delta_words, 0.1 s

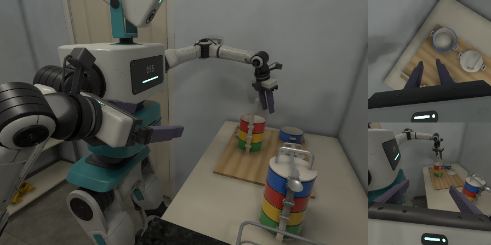R -68 177 445, 48 33 81, 81 18 -55, 128. L 424 345 1015, 34 93 12, 33 0 -94, 40. Base. Camera 507, 0 38 92, 100 -1 0

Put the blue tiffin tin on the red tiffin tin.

R right 0 tipaway 0 L right 46 down 23 away 1 tipaway 1 tipright 1 B500500500
